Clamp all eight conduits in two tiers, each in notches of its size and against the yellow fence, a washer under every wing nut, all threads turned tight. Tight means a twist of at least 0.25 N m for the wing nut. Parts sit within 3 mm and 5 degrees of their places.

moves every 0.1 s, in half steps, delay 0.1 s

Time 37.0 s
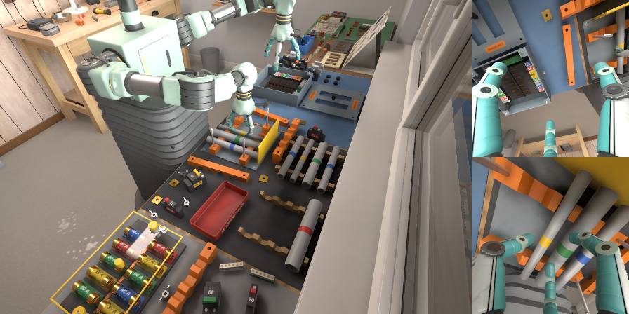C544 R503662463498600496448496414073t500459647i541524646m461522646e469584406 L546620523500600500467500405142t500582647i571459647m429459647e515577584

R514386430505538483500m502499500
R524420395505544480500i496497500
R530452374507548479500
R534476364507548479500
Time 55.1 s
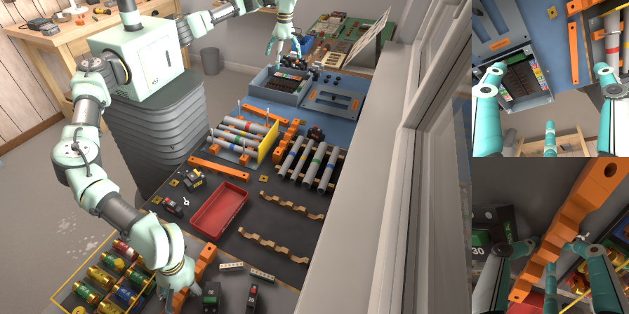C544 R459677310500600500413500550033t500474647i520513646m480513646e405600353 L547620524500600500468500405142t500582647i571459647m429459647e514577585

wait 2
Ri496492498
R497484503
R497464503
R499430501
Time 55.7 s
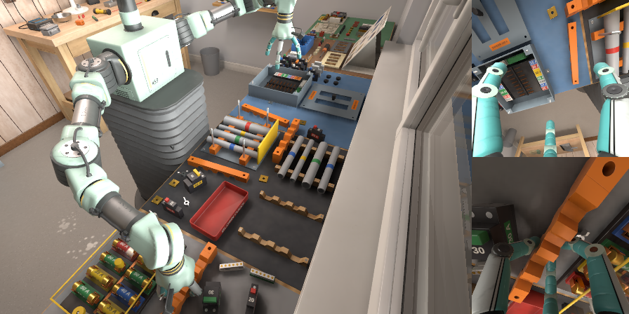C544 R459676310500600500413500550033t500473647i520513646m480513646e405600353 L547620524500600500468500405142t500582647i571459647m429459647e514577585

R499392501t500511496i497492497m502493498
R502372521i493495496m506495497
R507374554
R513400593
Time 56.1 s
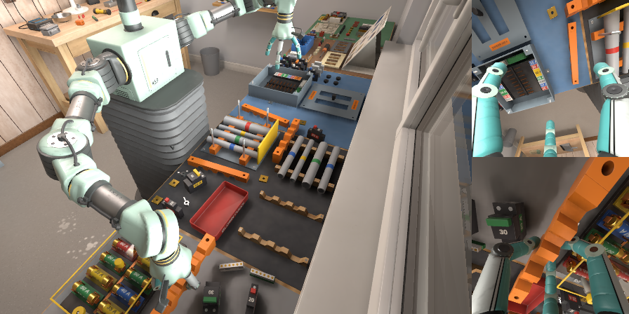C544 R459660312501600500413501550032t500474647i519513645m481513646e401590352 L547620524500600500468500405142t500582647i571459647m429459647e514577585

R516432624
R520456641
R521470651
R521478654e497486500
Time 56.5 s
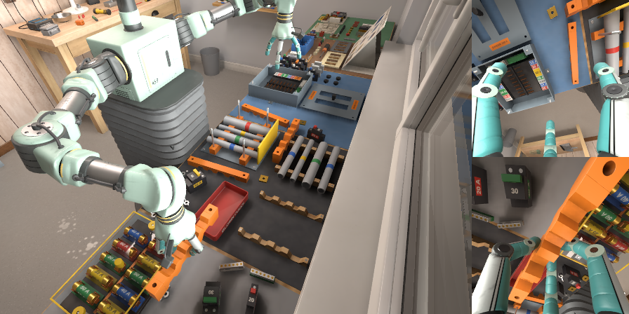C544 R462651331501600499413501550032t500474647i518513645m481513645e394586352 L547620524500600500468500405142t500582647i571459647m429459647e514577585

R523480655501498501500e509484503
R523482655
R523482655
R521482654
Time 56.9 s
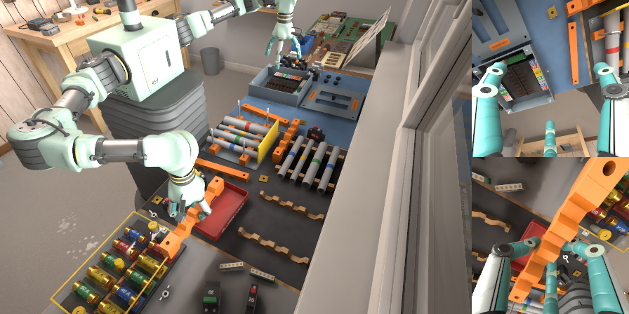C544 R466649355500600500413500549032t500474647i518513645m481513645e395583352 L547620524500600500468500405142t500582647i571459647m429459647e514577585

R521482654
R521482654
R521484654
R521482654
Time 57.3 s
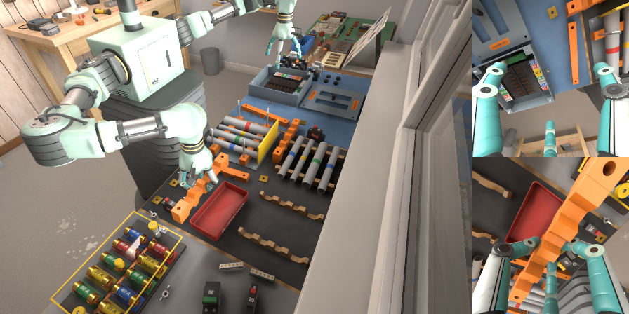C544 R469647379500600500413500549032t500474647i518513645m481513645e404582353 L547620524500600500468500405142t500582647i571459647m429459647e514577585

R523482652
R521482654
R521482654
R521482654
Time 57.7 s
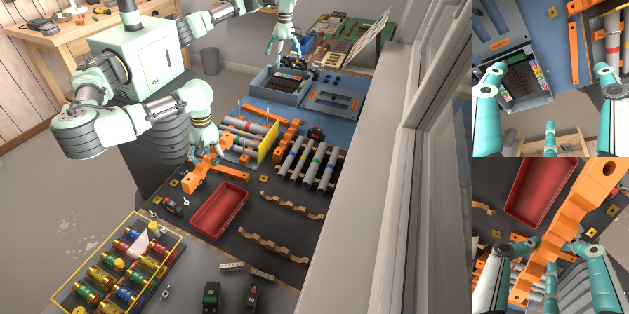C544 R473645402500600500413500549032t500474647i518513645m481513645e419582358 L547620524500600500468500405142t500582647i571459647m429459647e514577585

R523482652
R523482652501498499500
R520482652
R520484652
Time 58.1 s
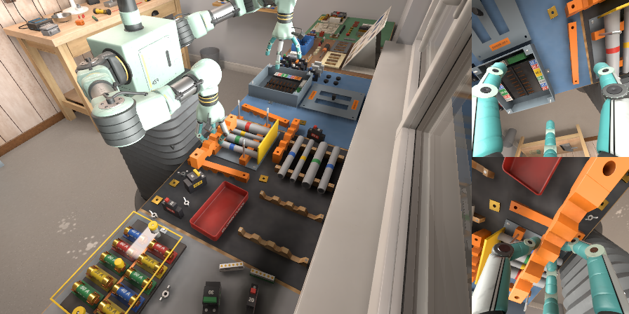C544 R477642426500600500413500549032t500474647i518513645m481513645e437581368 L547620524500600500468500405142t500582647i571459647m429459647e514577585

R520482652
R521484651
R521482651
R520490647
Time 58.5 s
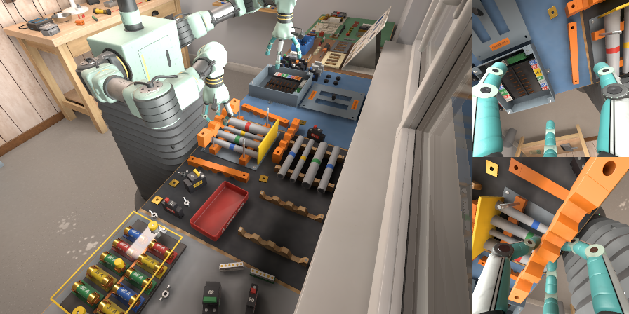C544 R481640449500600500413500549032t500474647i518513645m482513645e454580384 L547620524500600500468500405142t500582647i571459647m429459647e514577585

R518500640
R515506614
R510506576
R504502540
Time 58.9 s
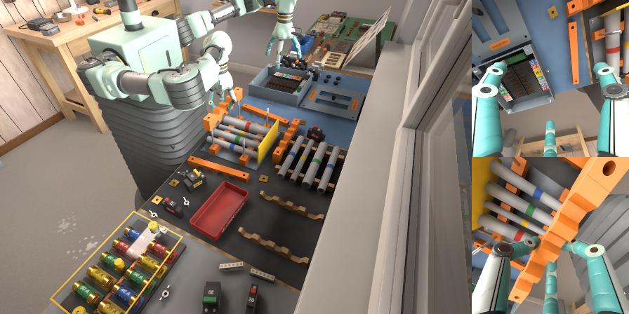C544 R483641468500600500413500549032t500474647i518513645m482513645e466581400 L547620524500600500468500405142t500582647i571459647m429459647e514577584

hold
hold
hold
hold
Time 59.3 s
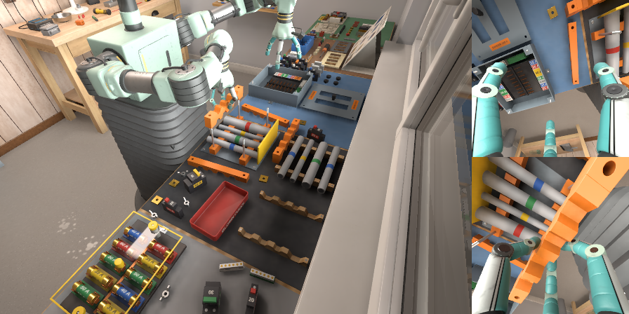C544 R484641470500600500413500549032t500474647i518513645m482513645e466582402 L547620524500600500468500405142t500582647i571459647m429459647e514577584

hold
hold
hold
R496498496
hold
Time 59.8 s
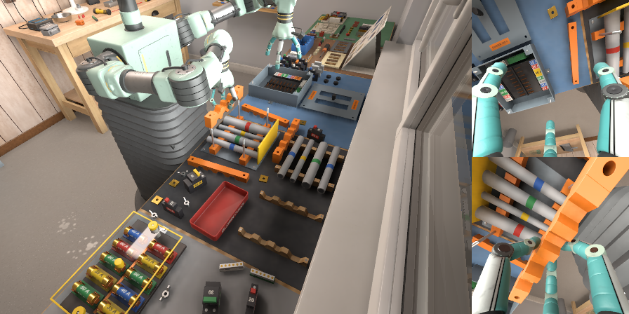C544 R484641470500600500413500549032t500474647i518513645m482513645e466582402 L547620524500600500468500405142t500582647i571459647m429459647e514577584

hold
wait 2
R496498499499500499500
R496502499497500497500
R496506499496498496500
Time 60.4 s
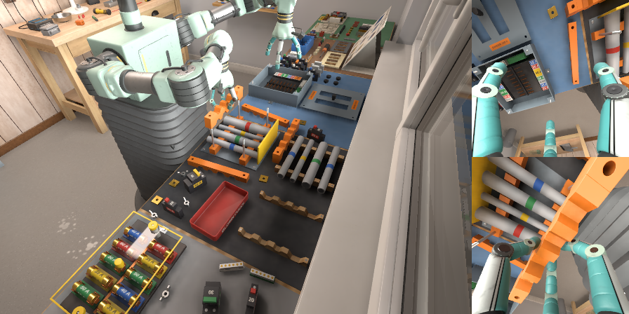C544 R484642470501600500413500549032t500474647i518513645m482513645e466582402 L547620524500600500468500405142t500582647i571459647m429459647e514577584

R497510500497498494500
R497512500497498494500
R497512500
R497512500
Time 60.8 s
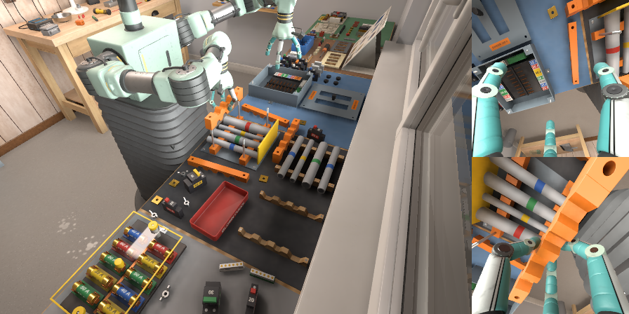C544 R484643470503600498412503548032t500474647i518513645m482513645e467582402 L547620524500600500468500405142t500582647i571459647m429459647e514577584

R499510499499500499500
R497510500
R497510500
R497512500
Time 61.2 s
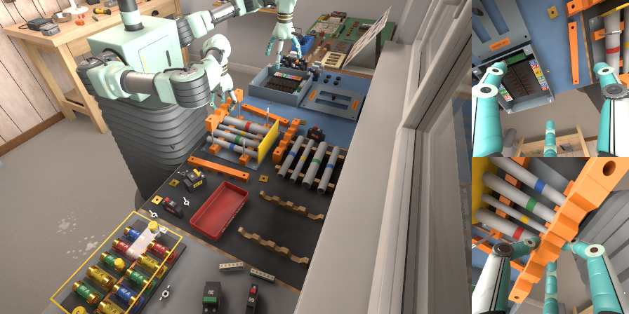C544 R484646470504600498412504548032t500474647i518513645m482513645e467583403 L547620524500600500468500405142t500582647i571459647m429459647e514577584

R497512500
R497512500
R497512500
R496510499
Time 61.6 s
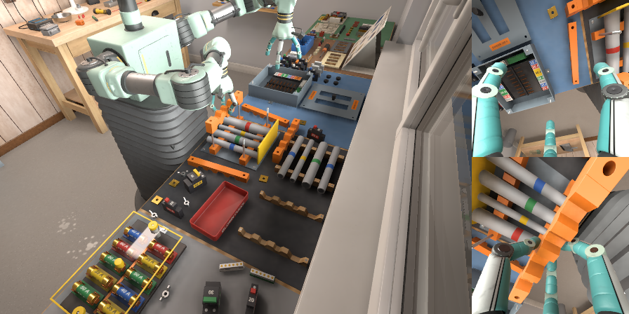C544 R484648470504600497412504548032t500474647i518513645m482513645e467585403 L547620524500600500468500405142t500582647i571459647m429459647e514577584

R497510497
R497510497
R499512499
R497512500
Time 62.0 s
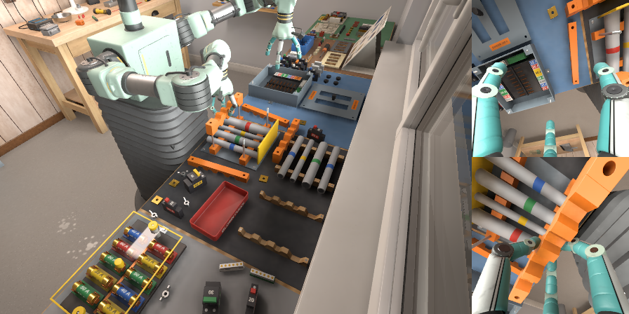C544 R484650469504600498412504548032t500474647i518513645m482513645e467587402 L547620524500600500468500405142t500582647i571459647m429459647e514577584

R497512500
R497508500
hold
hold
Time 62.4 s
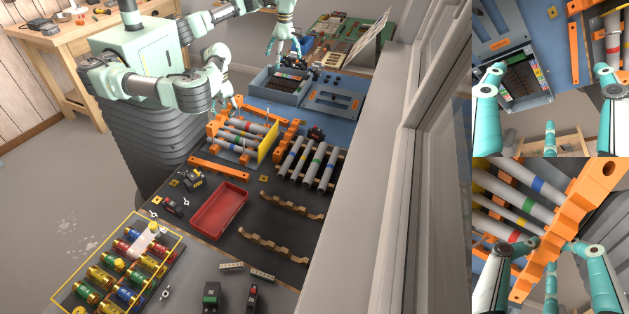C544 R484652470504600497412504548032t500474647i518513645m482513645e467588403 L547620524500600500468500405142t500582647i571459647m429459647e514577584

hold
hold
R497516500
R497534500i496493498
R497550500
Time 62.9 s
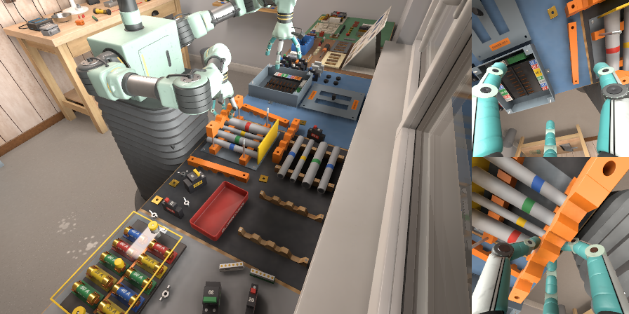C544 R484654470504600497412504548032t500474647i518513645m482513645e468589403 L547620524500600500468500405142t500582647i571459647m429459647e514577584

R497556500
R497556500
R497556500
R497546500
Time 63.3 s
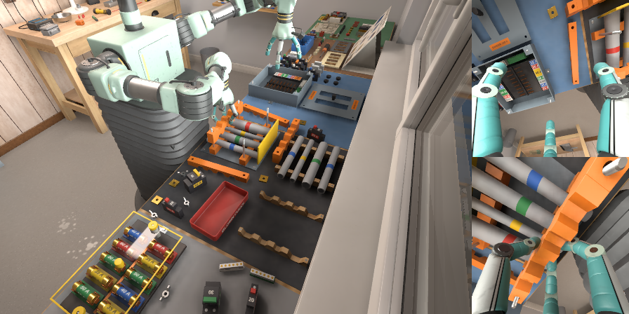C544 R484663470504600497412504548032t500474647i518513645m482513645e468596403 L547620524500600500468500405142t500582647i571459647m429459647e514577584

R496534499
R497520500
hold
hold
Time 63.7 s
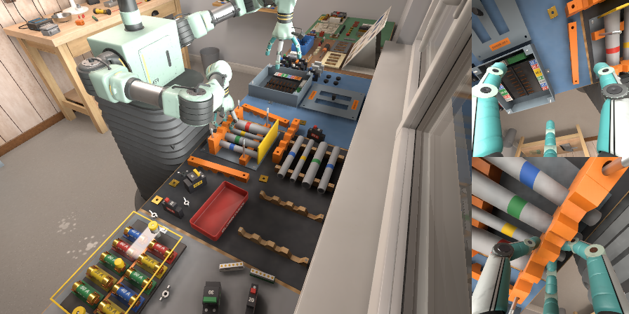C544 R484668470504600497412504548032t500474647i518513645m482513645e468599403 L547620524500600500468500405142t500582647i571459647m429459647e514577584

hold
hold
Rt500505498i498497499m502497499 L497502483500492500500t500492500i493504500m507504500
R497490497t500501500i499500500m501500500 L498508468500482500500t500488500i489506500m511506500
R496452499t500498500i501501500m499501500 L498512453500474500500t500489500i490506500m510506500
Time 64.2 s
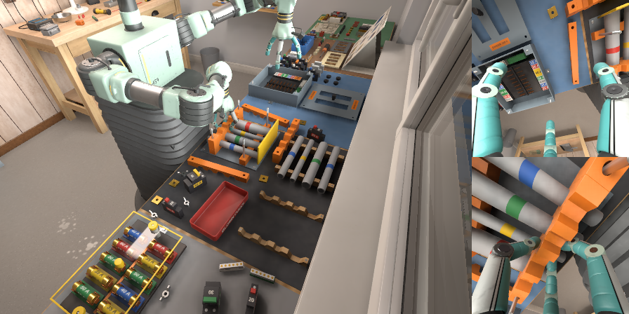C544 R484669470504600497412504548032t500473647i518514645m482513645e468599403 L547620524500600500469500405139t500578647i567461647m433461647e515577583

R494410494t500497500i503501500m497501500 L496514446497472500500t500491500i491505500m509505500
R490382476t500496500i504501500m496502500 L496516443497472500500t500494500i490506500m510506500
R484380451t500494499i508503500m493503500 L496516443497472500500t500495500i490506500m510506500
R476400418i507502501m493502501 L496518441499474499500t500495500i491505500m509505500
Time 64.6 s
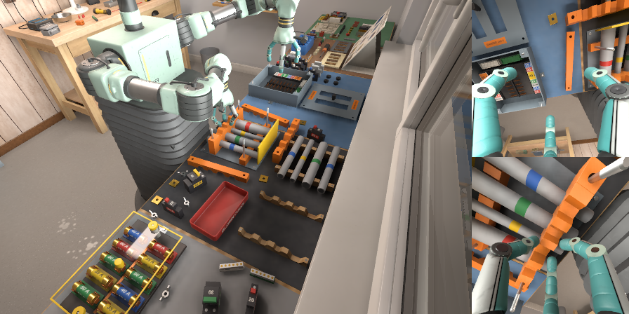C544 R483657468504600497412505548039t500470647i521515646m479515645e466589400 L547623516500600499483499401112t500566647i554469647m446469647e519579578

R471422389501500501500t500498500i506501501m494501501 L497518439499476499500t500493500i490506500m510506500
R467440370i504500501m496500501 L497518436499476499500t500492500i490506500m510506500
R466450362t500501500 L497518436499474499500t500492500i490506500m510506500
R465454361500500503500 L497518436499472499500t500492500i490506500m510506500
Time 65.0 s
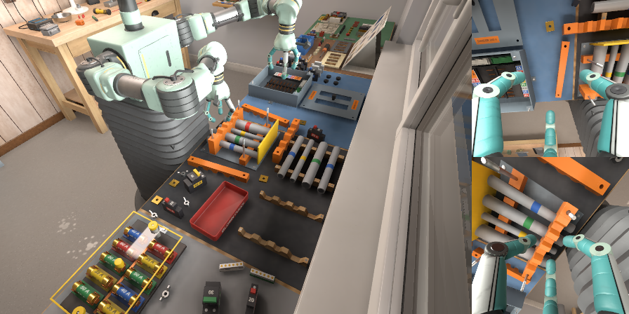C544 R479645452504600498412504548049t500466647i528516646m472517646e455581384 L547626506500600499497499400089t500558647i543475647m457475647e522581570

R465456361m499500500 L497518439499470499500t500492500i490506500m510506500
R463456359500500503500 L497518439499470499500t500491500i489506500m511506500
R463458359 L497518439499468499500t500490500i495503500m505503500
R463458359 L497518439499468499500t500488500i495503500m505503500
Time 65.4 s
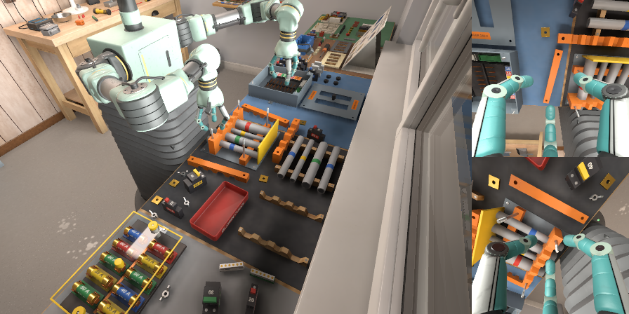C544 R475638430502600498412503548050t500467647i528516647m472517647e436576368 L547629497501600499512498401064t500547647i531482647m469482647e525583562

R463458359501500501500 L497518439499466499500t500488500
R463456359 L497518439499464499500t500497499i495503499m505503499
R463456359 L496520441496464499500t500490497i485509495m515509495
R463456359 L497518439496464499500t500497499i497502499m503502499
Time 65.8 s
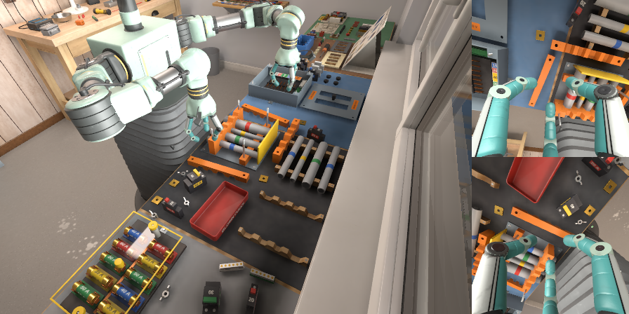C544 R470632409502600499412502548050t500467647i528516647m471517647e416573359 L547632487502600498530498405050t500537647i527485647m473485647e527586554

R465456361500502503500 L496520441496466499500t500488498i490506496m510506496
R465456361 L497518439499466499500t500500501i507495502m493495502
R465456361 L498520442499466499500i507496502m493496502
R465458361 L499522443499466499500
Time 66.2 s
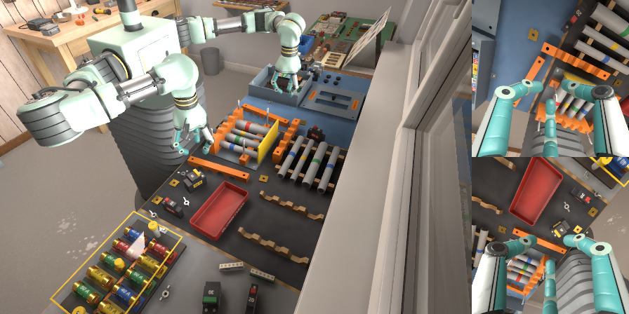C544 R465625387501600500413501549050t500467647i528516647m471517647e400571355 L547636478503600497547496412036t500529645i521488645m479488645e529589546

R466458368 L498524445499466499500
R474468403 L498526448499466499500
L499528449499466499500
L499532455497466500500
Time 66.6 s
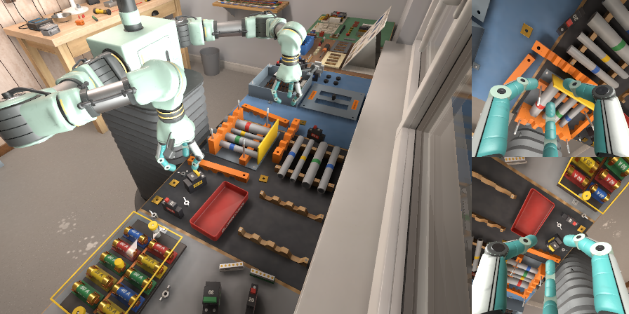C544 R460620368500600500413500549050t500467647i528516647m471517647e391570354 L547639469504600497562496422047t500532646i527484646m473484646e529592538

L499536460496466499500
L499542469496466499500
L498546476499468499500
L498550482499470499500e495550473
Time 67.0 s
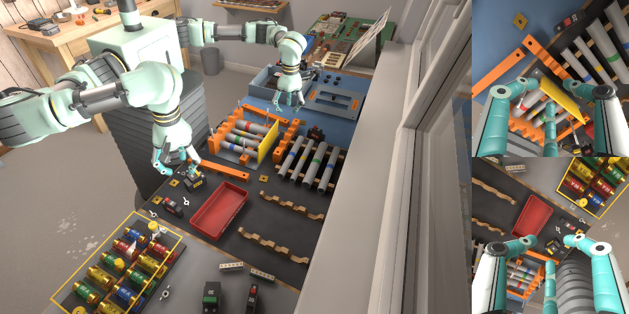C544 R460619366500600500413500549050t500467647i528516647m471517647e390570354 L548645463505600497576494435047t500532646i527484646m473484646e529597533

L498550484499472499500
L498552490499476499500
L500552497499482499500
L500550500499486499500
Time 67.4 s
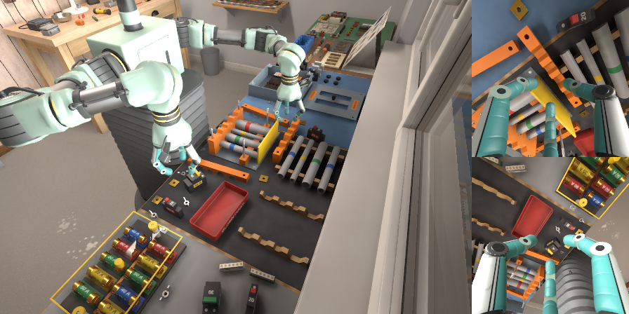C544 R460619366500600500413501549050t500467647i528516647m471517647e390569354 L548654460506600497584494447047t500532646i527484646m473484646e528604530

L499546501499488499500
L499534501
L499524501
hold
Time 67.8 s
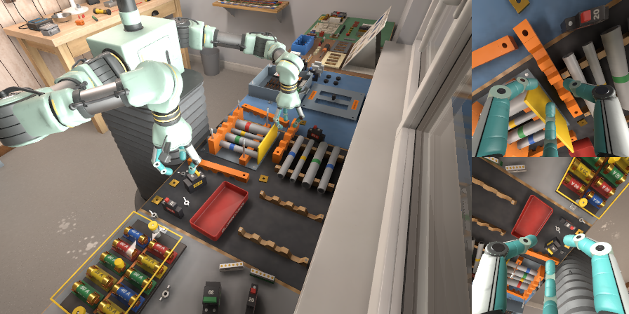C544 R460619366500600500413501549050t500467647i528516647m471517647e390569354 L548661460506600497587493452047t500532646i527484646m473484646e528609530

hold
hold
hold
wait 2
L499498504
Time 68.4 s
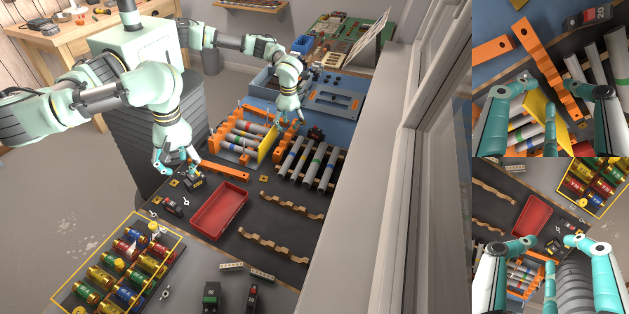C544 R460619366500600500413501549050t500467647i528516647m471517647e390569354 L548662460506600497587493452047t500532646i527484646m473484646e528609530

R500496506 L500496506
hold
hold
hold
hold
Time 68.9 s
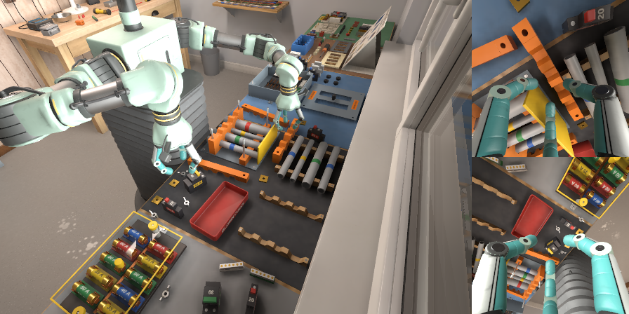C544 R460619367500600500413501549050t500467647i528516647m471517647e391569354 L548662460506600497587493452047t500532646i527484646m473484646e528609531

L500532503
L501566501499498501500
L503590500
L503584500
L503558500500500500500
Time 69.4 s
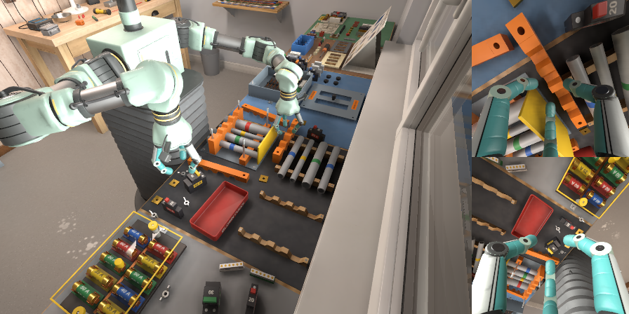C544 R460619367500600500413501549050t500467647i528516647m471517647e391569354 L548671460506600497588493453047t500532646i527484646m473484646e526616530

hold
hold
hold
hold
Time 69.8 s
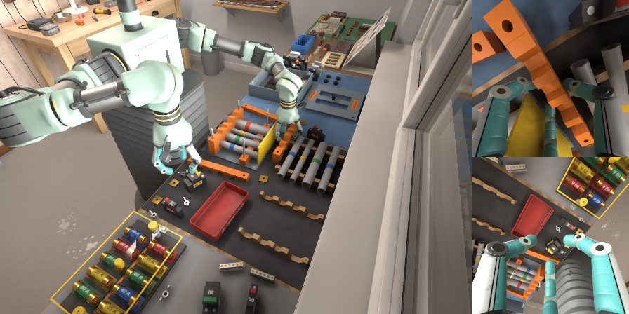C544 R460619367500600500413501549050t500467647i528516647m471517647e391569354 L549677460506600497588494452047t500532646i527484646m473484646e525618530

Lt500497500i497502500m503502500
Lt500489500i490506500m510506500
Li490506500m510506500
Lt500502500i490506500m510506500
Lt500498498i498503498m502502498
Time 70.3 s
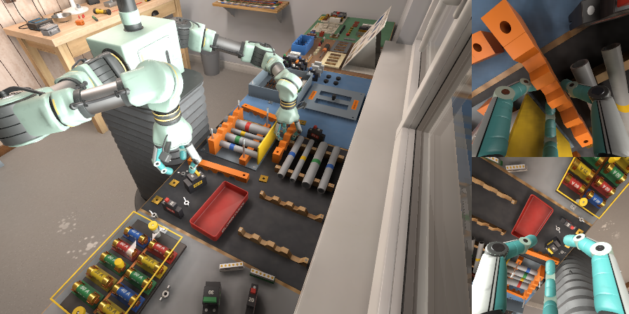C544 R460619366500600500413501549050t500467647i528516647m471517647e391569354 L549677460506600497588493452036t500527648i521486648m479487648e525618530

R500498503 Lt500493497i496505496m504504496
Lt500491497i495503496m504503496
Lt500490497i493505496m507505496
Li494505497m506505497
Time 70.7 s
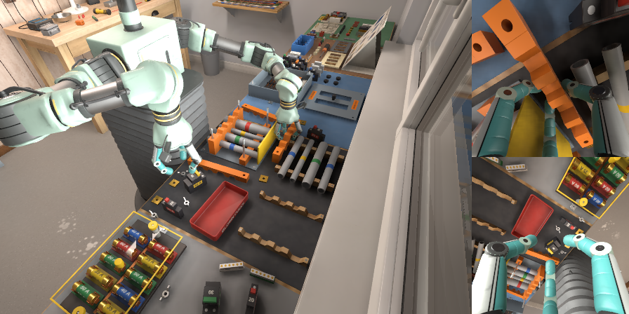C544 R460620366500600500413500549050t500467647i528516647m471517647e391569354 L549677460506600497588494452032t500528646i518488645m482488645e525618530

Lm505506498
Li496506498
hold
hold
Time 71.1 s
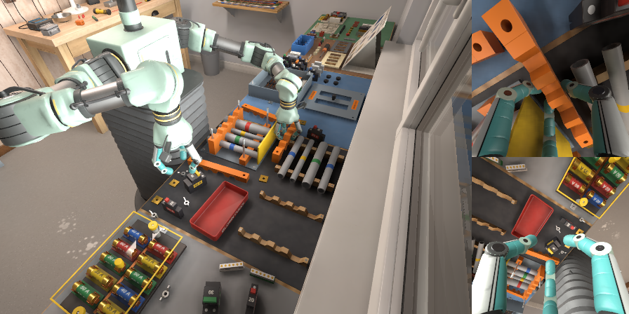C544 R460620367500600500413501549050t500467647i528516647m471517647e391569354 L549677460506600497588494452030t500527646i517488645m483488645e525618530

hold
L500494503
L499476504
L496450504500502500500
L496410504500512500500
L496378504500526500500
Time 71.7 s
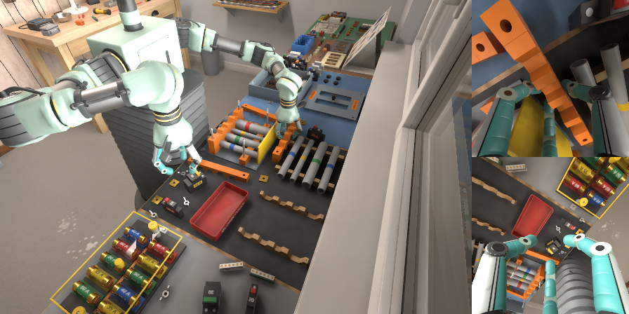C544 R460620366500600500413500549050t500467647i528516647m471517647e391569354 L548673460506600497587494452030t500527646i517488645m483488645e526615530

L497354503501542499500
L493346502501554499500
L486344497501562499500
L477354495501568499500
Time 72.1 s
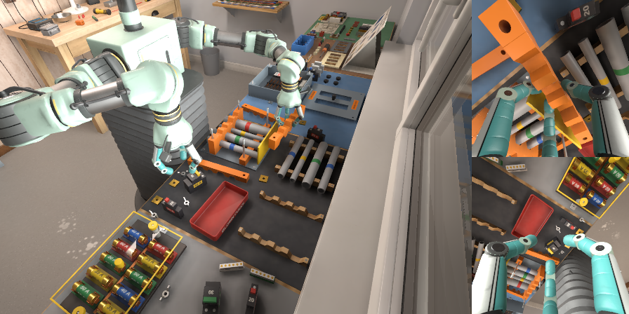C544 R460619367500600500413501549050t500467647i528516647m471517647e391569354 L548653460506600496575493435030t500528646i517488645m484488645e529599531

L472386495501574499500
L470424493503580500500
L473458493503584500500
L476476493503586500500
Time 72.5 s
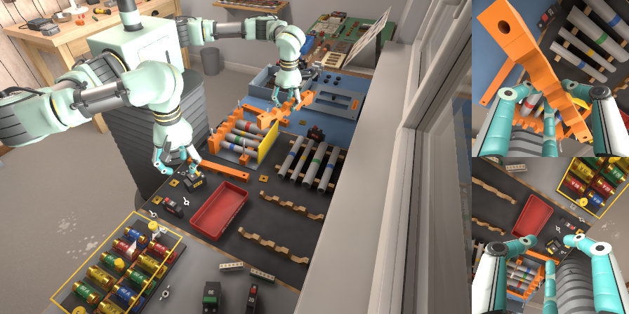C544 R460619366500600500413501549050t500467647i528516647m471517647e391569354 L544636459505600496544494411030t500528646i517488645m484488645e529587530

L476486493501586499500
L474490495501586499500
L470492493501586499500
L467494491501586499500e498492484
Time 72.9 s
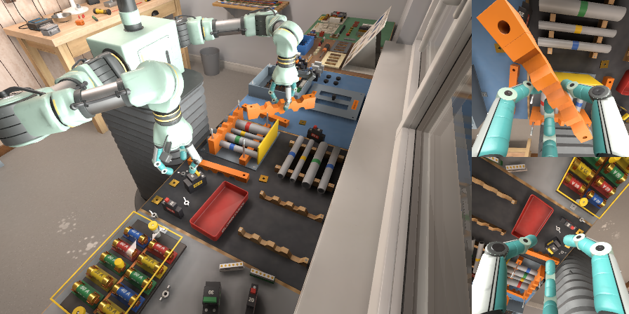C544 R460620366500600500413500549050t500467647i528516647m471517647e391569354 L541634458503600495500495400030t500528647i517488645m484488645e528584530

L463496489501588499500
L462498488501588499500
L462498491501588499500
L463496489503586497500
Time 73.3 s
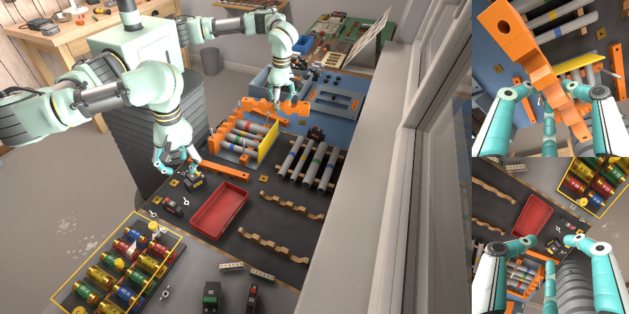C544 R460619366500600500413501549050t500467647i528516647m471517647e391569354 L535634455502600495455496411030t500528647i517488645m484488645e528582528

L462496491504586499500
L463496489504586499500
L462496488503586500500
L462496488501586499500
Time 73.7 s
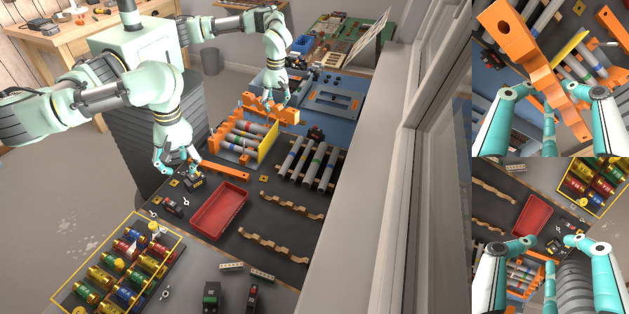C544 R460620366500600500413501549050t500467647i528516647m471517647e391569354 L530634453501600497420499440030t500528647i517488645m484488645e527579526

L459496488501586499500
L456496488501586499500
L453498488503586500500e494492475
L454500487503586500500
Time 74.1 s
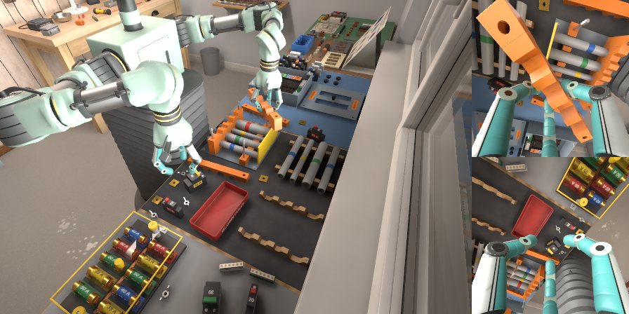C544 R460620366500600500413500549050t500467647i528516647m471517647e391569354 L523634451500600497402500481030t500528647i517488645m484488645e527576523

L460502489503588500500
L467506491501586499500
L476522496501574499500
L483536497501560499500
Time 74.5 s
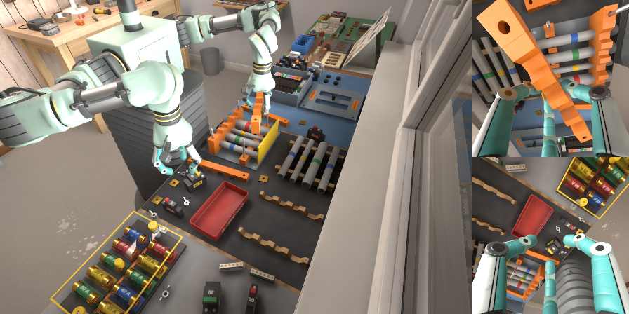C544 R460620366500600500413501549050t500467647i528516647m471517647e391569354 L518635449500600499404500527030t500528647i517488645m484488645e526575520

L489536500501540499500
L494526500
L499510501500510500500
hold
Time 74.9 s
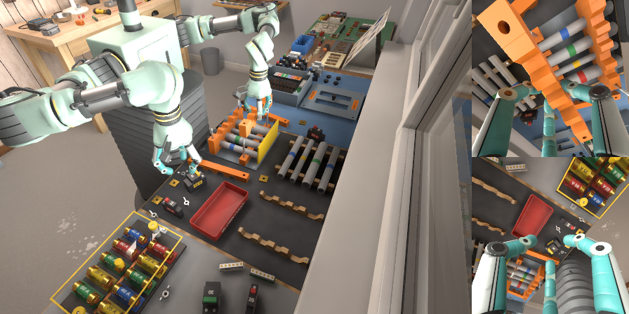C544 R460620366500600500413501549050t500467647i528516647m471517647e391569354 L516640449500600500412500547030t500528647i517488645m484488645e526577518

hold
hold
hold
L499504501509500503500
L497512500516502507500
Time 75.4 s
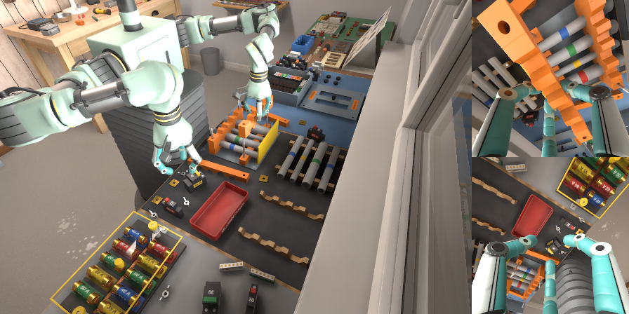C544 R460619366500600500413501549050t500467647i528516647m471517647e391569354 L516641448500600500412500548030t500528647i517488645m484488645e526577518

L497512500519502507500
L497508500514502505500
L499502501
hold
